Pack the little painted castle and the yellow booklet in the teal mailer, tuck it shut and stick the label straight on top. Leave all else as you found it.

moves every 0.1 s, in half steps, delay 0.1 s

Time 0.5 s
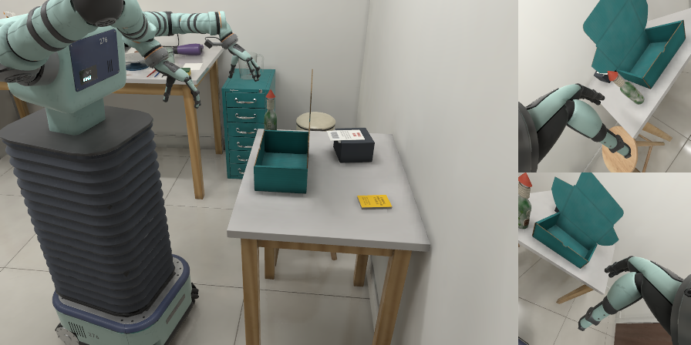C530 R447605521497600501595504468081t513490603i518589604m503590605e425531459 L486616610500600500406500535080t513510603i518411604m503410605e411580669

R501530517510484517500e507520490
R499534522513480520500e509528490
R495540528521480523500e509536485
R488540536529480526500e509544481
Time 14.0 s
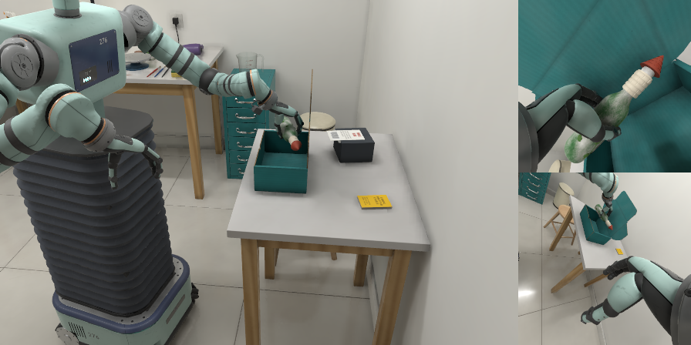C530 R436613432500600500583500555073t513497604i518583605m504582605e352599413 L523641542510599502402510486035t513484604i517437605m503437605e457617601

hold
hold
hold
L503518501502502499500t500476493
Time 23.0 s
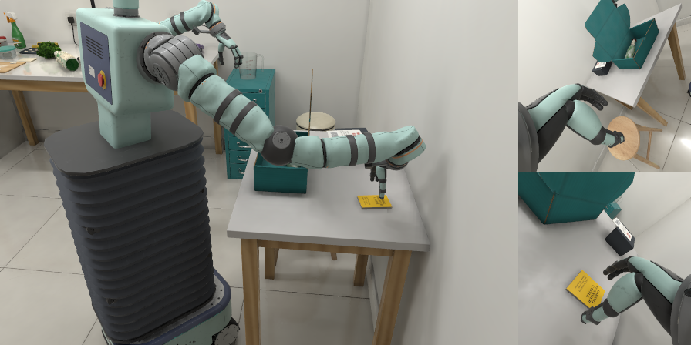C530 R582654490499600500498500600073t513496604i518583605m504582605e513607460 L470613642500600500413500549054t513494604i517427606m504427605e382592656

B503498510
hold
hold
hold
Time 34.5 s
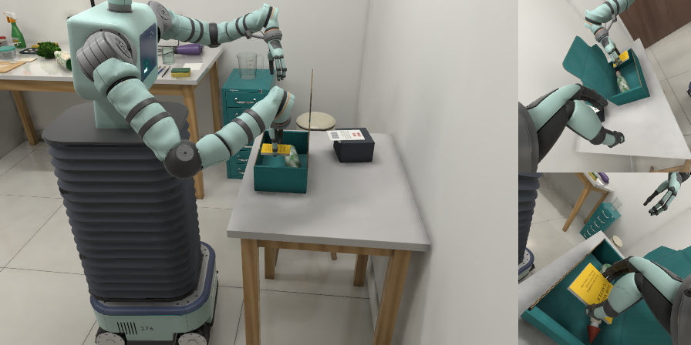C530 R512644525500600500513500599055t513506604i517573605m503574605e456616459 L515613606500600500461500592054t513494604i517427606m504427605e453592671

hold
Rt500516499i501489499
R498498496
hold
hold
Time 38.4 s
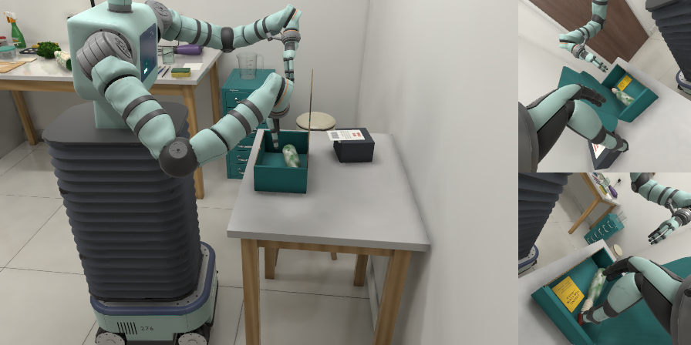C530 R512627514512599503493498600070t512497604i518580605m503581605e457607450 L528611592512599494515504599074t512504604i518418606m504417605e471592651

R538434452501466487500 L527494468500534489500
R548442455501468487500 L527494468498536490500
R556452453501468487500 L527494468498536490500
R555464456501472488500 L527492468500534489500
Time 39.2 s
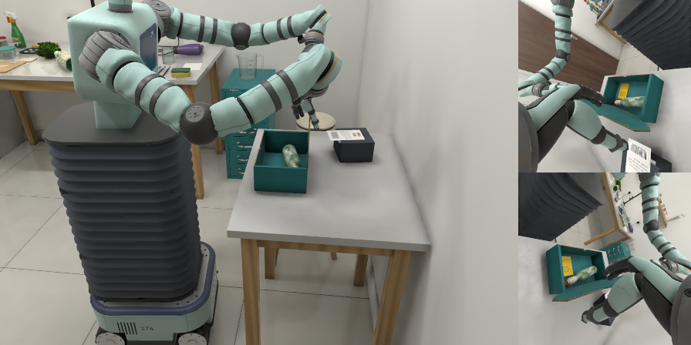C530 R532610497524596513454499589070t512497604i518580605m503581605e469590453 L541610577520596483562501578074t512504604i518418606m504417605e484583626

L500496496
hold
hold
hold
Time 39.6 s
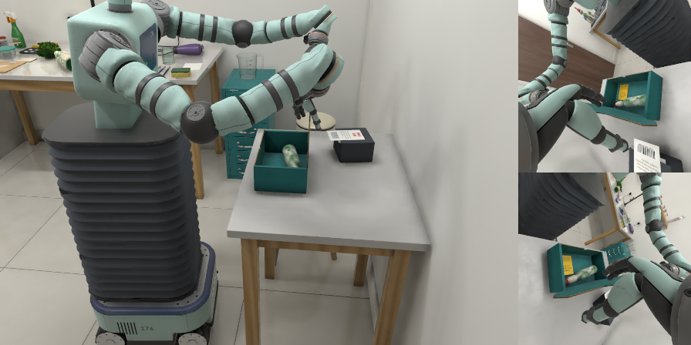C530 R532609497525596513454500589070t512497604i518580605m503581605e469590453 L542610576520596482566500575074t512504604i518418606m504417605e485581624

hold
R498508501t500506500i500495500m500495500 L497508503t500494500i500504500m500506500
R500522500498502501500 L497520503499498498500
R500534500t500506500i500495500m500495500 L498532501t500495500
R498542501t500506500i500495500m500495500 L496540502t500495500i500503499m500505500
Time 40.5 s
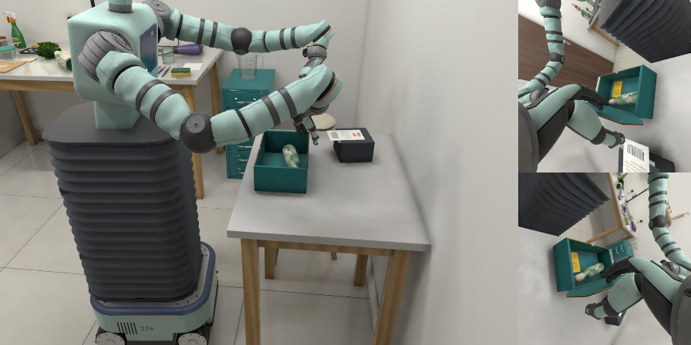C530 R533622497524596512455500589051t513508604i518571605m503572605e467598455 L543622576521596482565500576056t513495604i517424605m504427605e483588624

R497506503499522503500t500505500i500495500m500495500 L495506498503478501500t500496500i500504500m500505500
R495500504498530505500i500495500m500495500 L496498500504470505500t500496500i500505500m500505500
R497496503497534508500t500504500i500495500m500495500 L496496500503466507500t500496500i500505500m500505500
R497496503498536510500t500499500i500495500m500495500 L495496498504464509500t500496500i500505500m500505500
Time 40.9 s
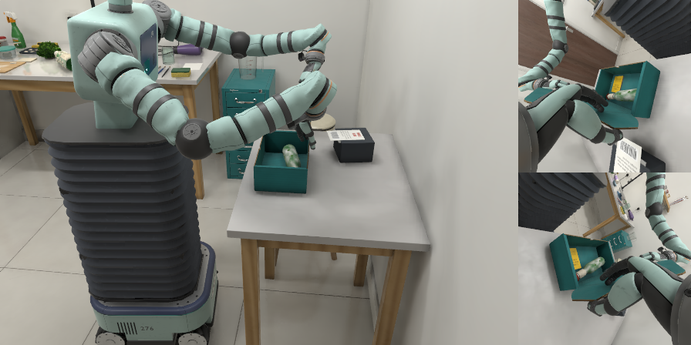C530 R532625497524597507469501595040t512513604i518565605m504567605e464601454 L542624576522597487553499585045t513490604i517430605m504433605e481592627

R492496506498536510500i500495500m500495500 L490496498504464509500t500501500i500505500m500505500
R485496507500534511500i500495500m500494499 L484496498502464510500i500505500m499505500
R482496508500534511500i500495500m500494499 L479498498502466510500i500505500m499505500
R481496511500536511500i500495500m499494499 L479498496502466510500i500505500m499506500
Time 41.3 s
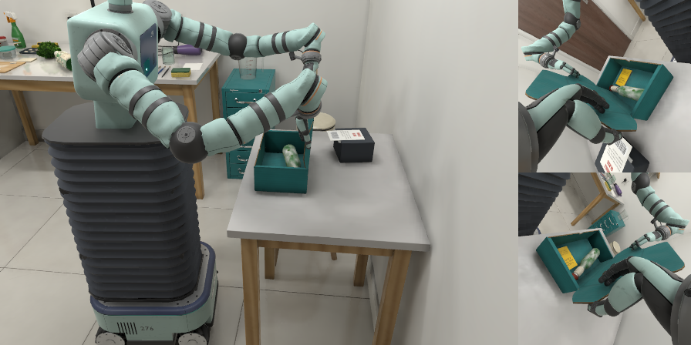C530 R531624498517599500496500600038t511511604i518559605m504565606e462602451 L540624576517598495529500596041t511490604i517436605m504436606e479594632

R482496513502536510500i500495500 L480498494500464511500i500505500
R482496514502536510500i500495500m499494500e488512497 L479496492500464511500i500505500m500506499
R484496518502536510500i500495500 L480496489500464511500i500505500m500507499
R485496520504534509500i500495500m500494500 L481496487499466512500i500505500m500506499
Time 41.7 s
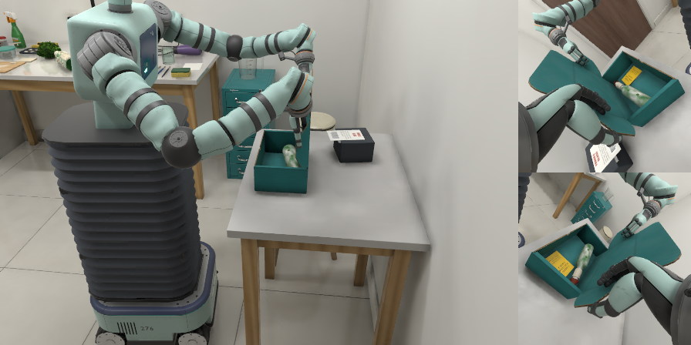C530 R527624500509600498523500597035t510510604i518553605m503562606e458604449 L536624574510600500502500600038t511492604i517442605m504439606e476597637

R486496524504530509500t502502500i500495500m500494499 L481496482498470510500t502498500i500505500m500506500
R488496527503526507500i500494500m500493499 L481496478499476507500i500505500m500506500
R491496528502518505500i500494500m500494500 L482496475498482505500t502498500i500505500m500505500
R495498528502510504500i500495500m500495500 L487496475500488504500i500506500m500506500
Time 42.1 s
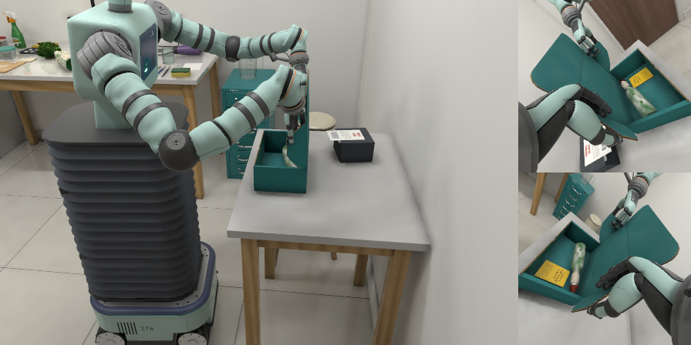C530 R524624506501600499546500589029t510508604i518546606m503553605e457604448 L532624570502600500478500598033t511493604i517449606m504447606e475598639

R498498525m500495500 L492498477i500506500m500506500
R500496520500502500500m500494499 L494498481t502497500i500506500m500506500
R500496515m500495500 L496496486i500505499m500506499
R500498511m500495500 L499496492t501495500i500503499m500502499
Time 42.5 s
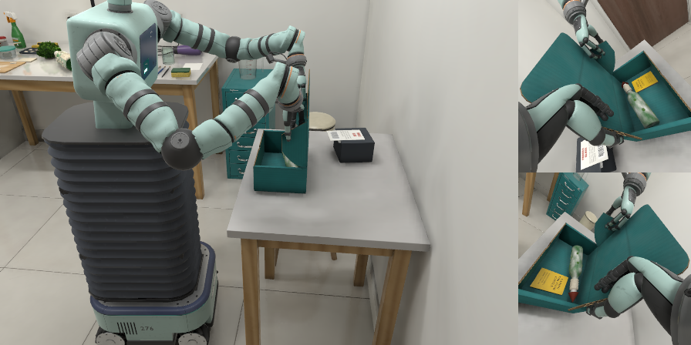C530 R524624510500600499549501587025t511508604i518542606m503548605e458605450 L531624565500600500474500597028t511494604i517455606m504453606e476598637

Rm500495500 L498498496t502485499i500507497m500502498
Rt502515499i499492497m500498499 Lt502475497i499511495m500504497
Rt502525496i498486493m501497497 Lt503469493i499514492m500507496
Rt503531493i497482491m501495496 Lt502476494i499510494m500505497
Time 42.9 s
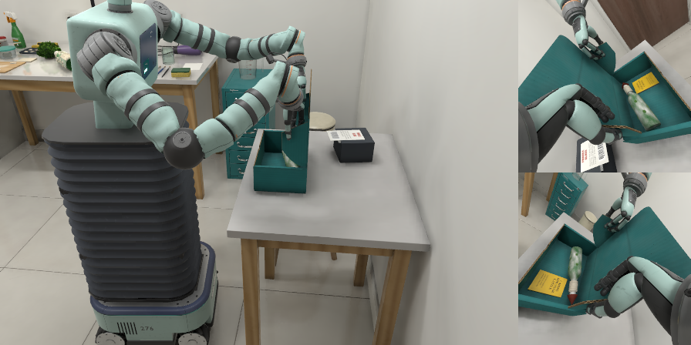C530 R524624512500600499549501587019t512510604i518540605m503542605e459605451 L531624564500600501474500597013t513485604i517463603m504457604e476598636

Ri498489493 Lt502481494i499511495m501508498
Rm500494499 Lt502486496i499509496m501506499
Rt503519494i498490494m500494499 Lt502489497i499508496m500506499
R495498509499500494500t503515496i499492496m500495499 L492500497498500495500t502487497m498504499e494514496
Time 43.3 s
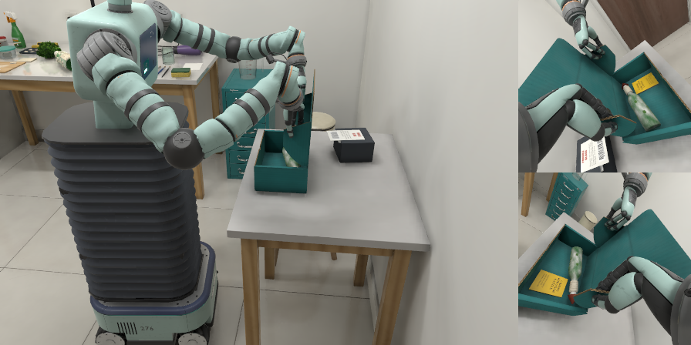C530 R524624512500600499549501587000t512524603i517533601m504539603e459605451 L531624564500600500474500597000t512477603i517467602m505462603e476598636

R490502522499500487500 L484504488497500488500t503483495m499506498
R482506523498500481500t503518494i498490494m500495497 L477508488498500481500t503480494i499508495m500507498
R475510513496500476500t503519493i498489493 L475510498498500475500t503477492i498510494
R470514507496500471500t502521493i498488493m500497498 L471514504496500471500t503476491i498512493m501506497
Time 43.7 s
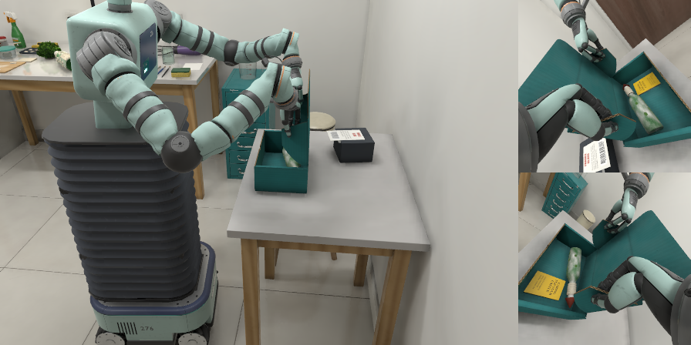C530 R522626515511599498549496587000t513523604i517533602m504537603e454610450 L528625562511599499475504597000t513477603i517467602m504464604e472604639

R466520507496500467500t503522492i498488492e444554501 L468520506494500468500t503476491m501507496
R466524507495500465500t503524491m500494498 L468524506495500465500
R468526506495498465500 L469528505494500463500
R471528504495498465500 L472528506495500465500
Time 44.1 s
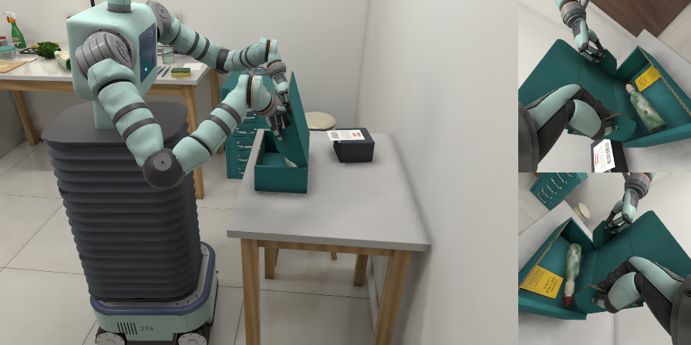C530 R515630516536593495547487587000t513524603i517533602m505536603e441621450 L521630563536593496477513596000t513477604i517468602m503464604e460615644

R477528502496500467500 L475528507496500467500
R479526498496500471500 L479526507495500469500
R481524497495500474500 L484524509495500474500
R486520498497500477500 L489520509497498479500
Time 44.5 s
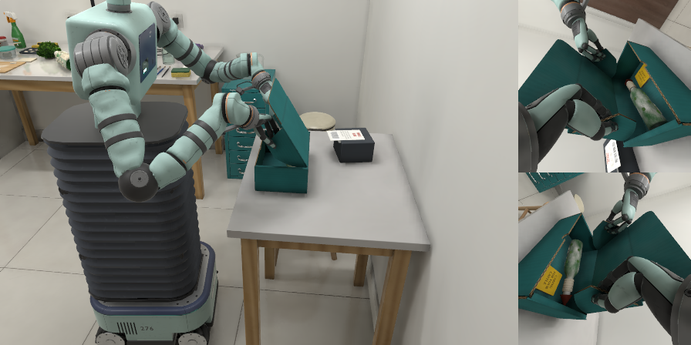C530 R511635516557582493542479588000t512524603i517533602m505536604e426629452 L517635564557582493481522596000t513477604i517468602m503464604e448624647

R489516496499500483500 L491518509499498483500
R494512496500500489500m499493496 L494512505500500489500
Lm502509494
hold
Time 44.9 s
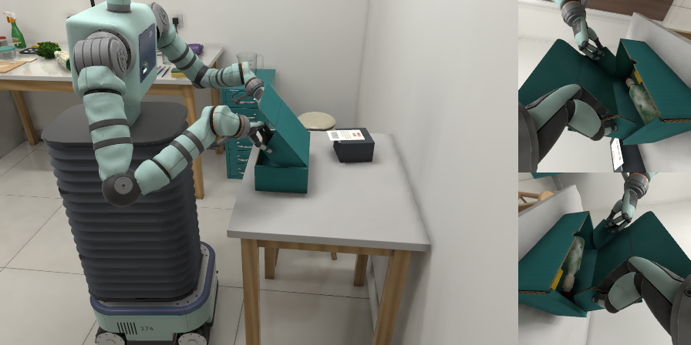C530 R509638515565575492540475588000t512524603i517533602m505537604e420630452 L515638565565575492483524596000t512477604i517468601m503463605e443627647

L501500502
hold
Rt503516496i499492496m500495497
R497496499501500502500t501504499i500498499m500499499
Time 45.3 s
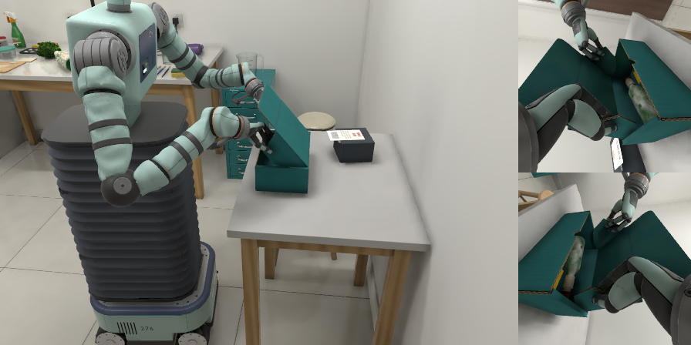C530 R509638515565575492540475588000t512524603i517533602m504537604e420630452 L515638565565575493483524596000t512477604i517468601m504463604e442627647

Rt500499500i500501500m500501500
R498496496501500502500t500499500m500501500
R498496496t500499500i500502501m500502500
R497494497499500503500t501499499i500503501m500503500 Lt506475491i498510494m501509494
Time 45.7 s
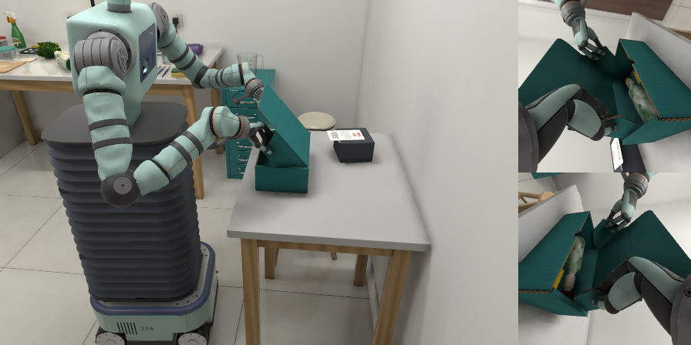C530 R509638514564576492540476588002t511521604i517533602m504538604e420630451 L516638565565575493483524596000t512477604i517468601m504463604e442627647

R494494496500500504500t501495500i500513503m501512502
R484494498502502510500t501490500i501521502m500521501
R474494501502502519500t501492501i500522502m500517501
R469494503502500523500t501497500i500516500m499511499e508492494
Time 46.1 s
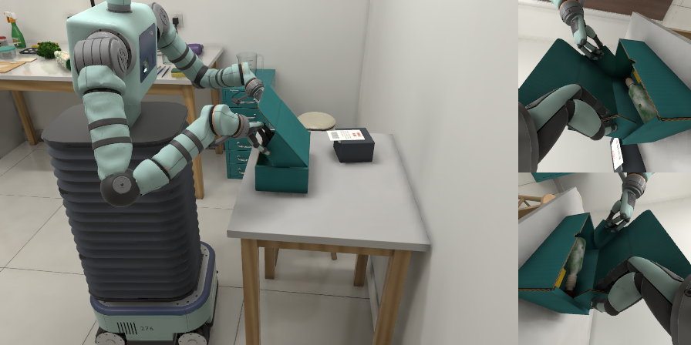C530 R506638514559580492542478588024t512514604i518548605m505553606e421629450 L516638565565575493483524596000t513477604i517468602m504463604e443627647

R466494498504500524500t501502500i500508500e508488488
R469492483504500524500t500504500i500504500m499502500e507478473 Lt505476491m501510493
R479490463503498523500t500504500e504466459
R504488430t500504500e492452447
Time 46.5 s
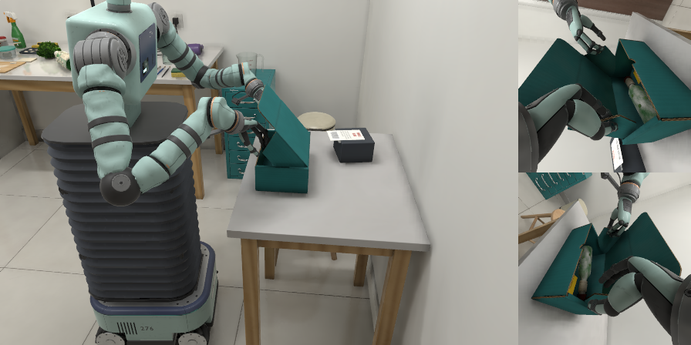C530 R499637511544590494545484588033t513515604i517560605m504560605e422624444 L516638565565575493483524596000t513477604i517468602m504463604e443627647

R530488414501492502500e490448448
R556486425503480497500e513452461 Lt506477491m501513492
R578480448506472493500m499480496e545462482 Lt505480492i497515491m502515491
R595480473507474490500m498473496e570480506 Lt502480492i497515491m501511494
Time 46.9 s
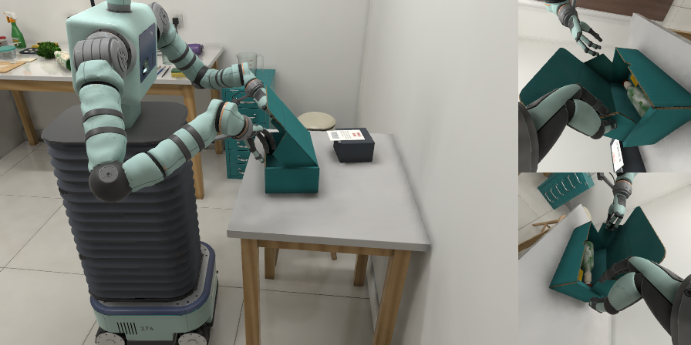C530 R506635498541591500537483591042t513518604i517560605m506584608e423616437 L515638564565575492484524596000t513473603i518464603m503460606e443627647

R603484496507476490500m497469495e586494530
R598498529507474490500m498489497 Lt502478491i497513492m501508496
R587512553504472489500m499500501
R575524570503470488500m499503502
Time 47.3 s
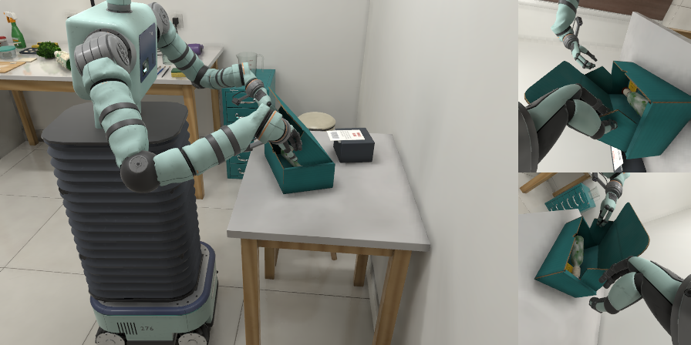C530 R530633499545588516513475596028t513518604i517560605m504557603e445614446 L516638565565575493483524596000t513474603i518464603m503462605e442627647

R563530582503468488500m500504502
R551536591501468488500 L498498501497500499500i497514492m501505497
R540542594501470488500m501504501 Lt500478491i497516491m500501499
R525544590500474489500m501505500 Lt497478491i497515491m500502498
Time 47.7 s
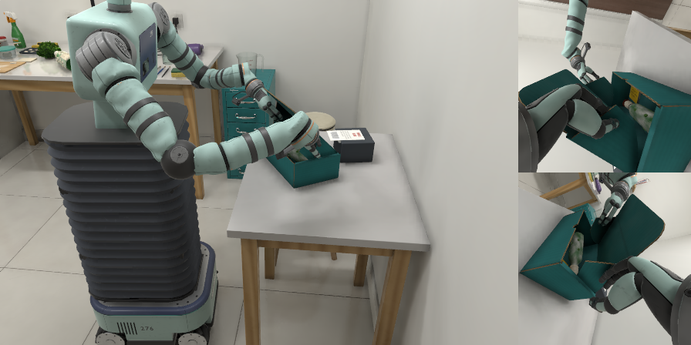C530 R543641516546583531488471595028t513518604i517560605m503557605e460615464 L516638566565575493483524595000t519475604i518463604m504469602e442627648

R509544579499478492500
R493538547m501508500 Lt494476491i498512493
R481532517497498497500m500506500
R485518505m500504501
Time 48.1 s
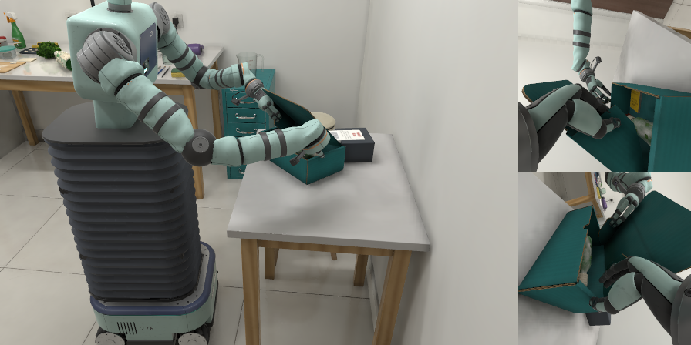C530 R544649529546581537476471593032t510517604i517560605m504562605e462617472 L516638566565575493482524595000t520475603i517463604m504470600e442627647

R493508503t504504500i500499500m500501500 Lt493478491i498514492
Rt504511499i500494499m500496499
Rt505519497i500490498m500493499 L498496496
R498500505t505523495i500488497m500493498 Lt496486496i499510495
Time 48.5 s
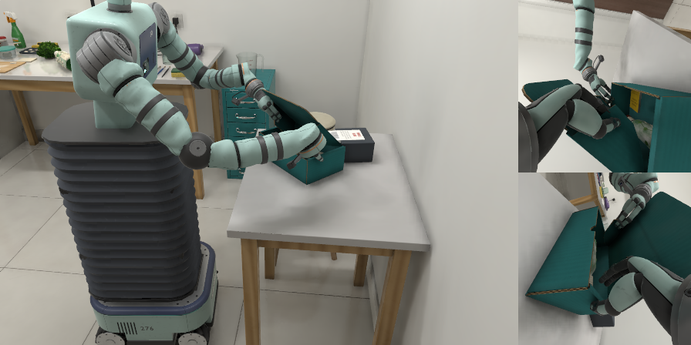C530 R543651528546581537476472593033t509515604i517559605m504563605e462617472 L516638566565575493482524595000t520475603i517463604m504470600e442627647

R503500507t505519496i500494498 L498494495498502501500t499497499i500502499
R507498510t505513498i500499500m500499500 L497494493t500501500i500499500m500499500
R509498511t504506499i500504501m499501501 L499496492498502501500i501498500m500498500
R509498509t503502500i500505502m499503502 L499496494t499500499i500497500m500497500
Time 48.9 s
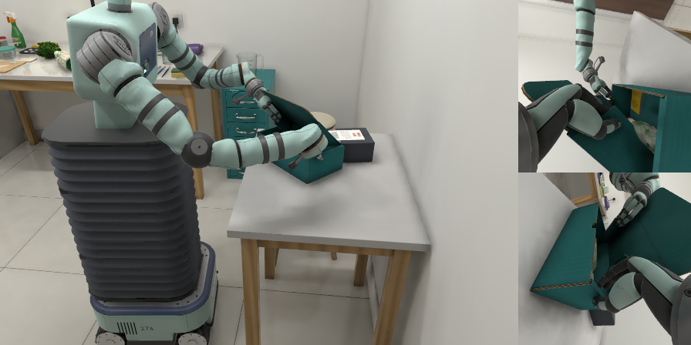C530 R545651529546581537476472593017t511524604i517550603m504556604e463616474 L515638565565576492482525595000t521479604i517463603m504470600e442627647

Rt502499500i500505502 L499496494t499500499i500496500m500497500
Rt501498500i500504501 L492492492t497504500i501488501m500488502
Rt501501500i500500501m500499500 L474478492t494511501i501480502m500477505e496508491
Rt501501500 L461466491503502497500t494508502m500480504e493508494
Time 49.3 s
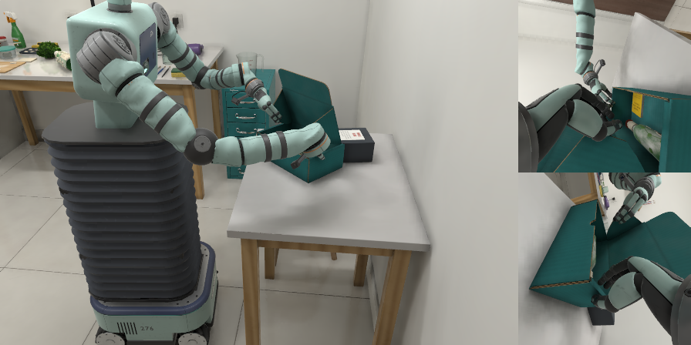C530 R546651529546581537476472593021t512523604i517555605m503558605e464616475 L514637564564576492483525595009t519481603i518455604m504462601e442628646

Rt500498501i500503500m501500500 L458464490509510490500t495503501i500489501m500486503e502498504
Rt501494501i500506500m500503500 L464468492514518483500t497498500m499490501e510486513
Rt501494501 L474476496518522481500t498495500
L483480497520524480500t499496500
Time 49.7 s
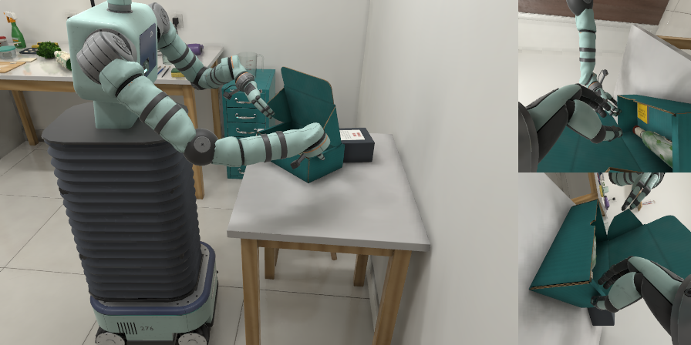C530 R546651530546581537476472593027t513520605i517559605m504559605e464616475 L507630562570570492494518598031t513485604i518440605m504442605e443626648

Rt500499500 L486484498520524480500
L486482498520524480500
L486482498520524482500
L488480497520524482500
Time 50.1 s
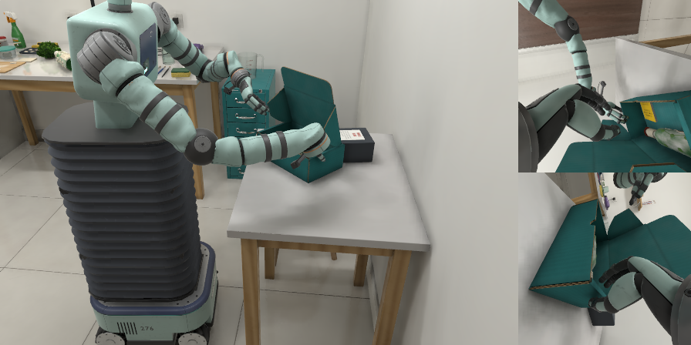C530 R546651530546581537476472593031t513517605i517560605m503560605e464616475 L504627561578562489511504599030t513482604i518440605m503440605e447621652

L490480498520524482500
L490478498520524482500
L492476497520526480500
L492478497520526480500
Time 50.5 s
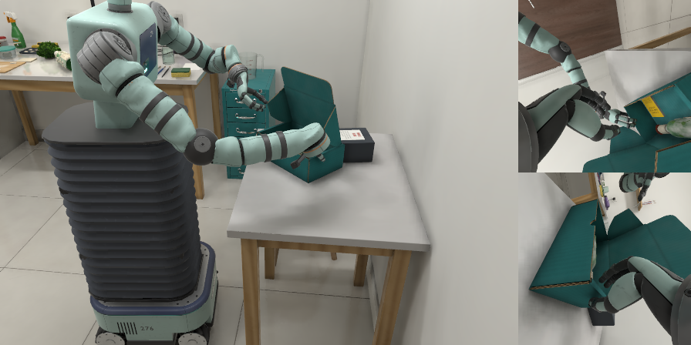C530 R546651530546581536476472593030t513517605i517560605m503560605e464616475 L502622560583553483528486595030t513482604i518440605m503440605e453613656

L493478499519524483500
L495476498519524483500
L496476495520526482500e526462504
L497478497520526482500
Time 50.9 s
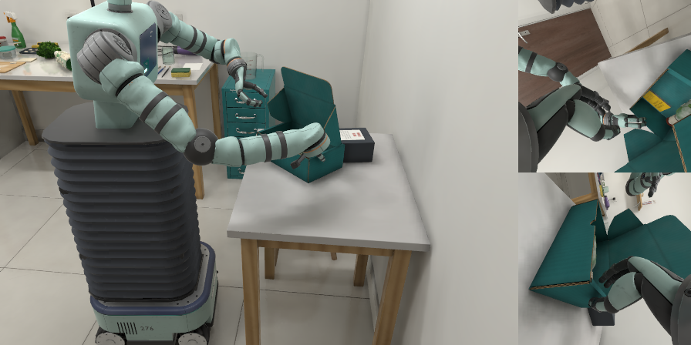C530 R546651530546581536476472593030t513517605i517560605m503560605e464616475 L501617559586543473544465583030t513482604i518440605m503440605e461602658

L498478496519524483500
L498478496519524483500
L498478496520526482500
L501478497520526482500
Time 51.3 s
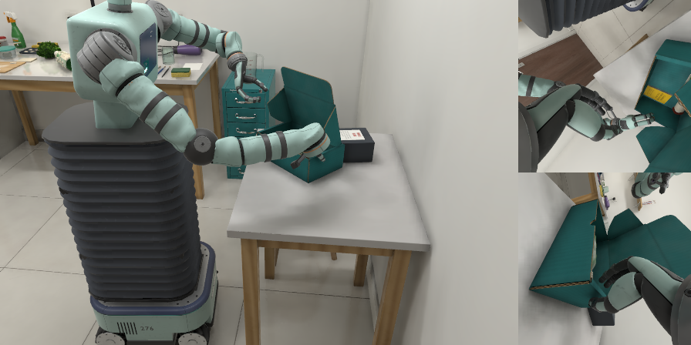C530 R546651530546581536476472593030t513517605i517560605m503560605e464616475 L501612558585536462552446566030t513482604i518440605m503440605e466593659

L503478497519526483500
L502478495519526485500
L505478496519526485500
L506478495519526483500
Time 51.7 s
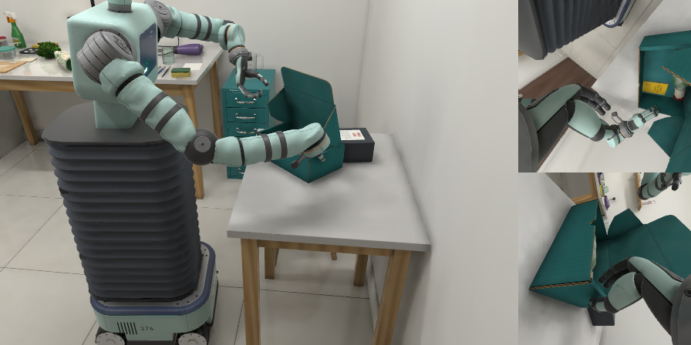C530 R546651530546581536476472593030t513517605i517560605m503560605e464616475 L502608557581532450556431546030t513482604i518440605m503439605e470584658

L510480493519526483500
L516480493519526483500
L524478489519526483500
L531480486515524485500
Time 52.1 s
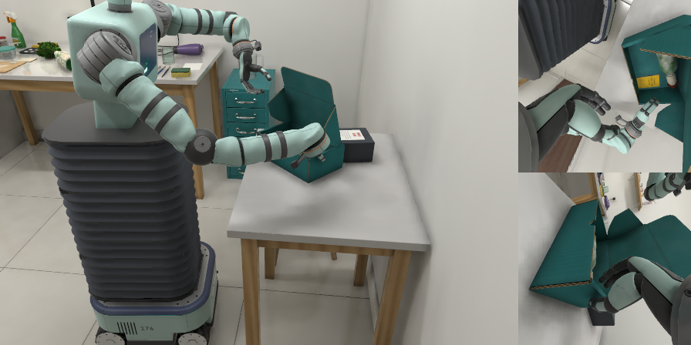C530 R546651530546581536476472593030t513517605i517560605m503560605e464616475 L505604555573530439553419524030t513482604i518440605m503439605e473577655

L541486484510520489500
L540490487508516492500
L521494493
hold
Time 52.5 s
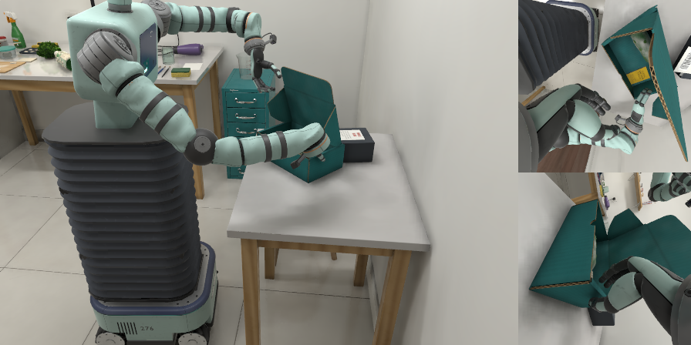C530 R546651530546581536476472593030t513517605i517560605m503560605e464616475 L514602552566530431549414510030t513482604i518440605m503439605e476575651

hold
hold
hold
R503496503 L502496505498492501500t500496500i500504500m500503500
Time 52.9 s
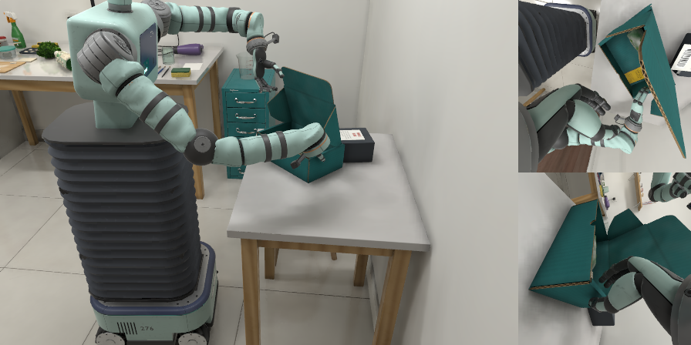C530 R546651530546581536476472593030t513517605i517560605m503560605e464616475 L514602552566530432549413510030t513482604i518440605m503439605e476575651

R508496508 L506494513499484503500t500495500i500505500m500504500
R509496509 L506492517498480505500t500495500i500505500m500504500
R506496508 L506492517496480506500t500496500i500505500m500505500
L507492516496478506500t500496500i500505500m500504500
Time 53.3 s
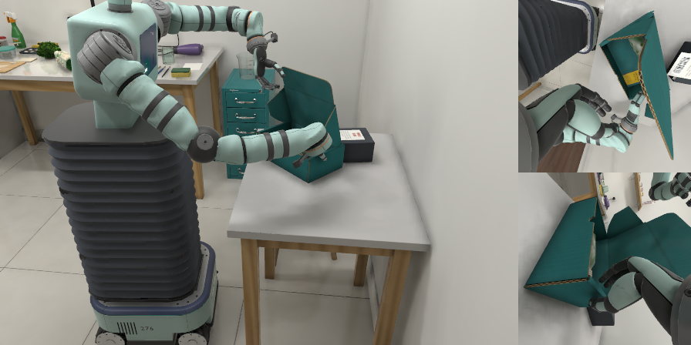C530 R548651531546581537475472593030t513517605i517560605m503560605e466615477 L515601555573531439550415517020t513478604i518445605m503443605e475573653

L508492518499478507500t500496500i500505500m500505500
R497498499 L508492518499478507500t500496500i500505500m500505500
L507492516498478505500t500496500i500505500m500505500
L507492516498478505500t500496500i500506500m500505500
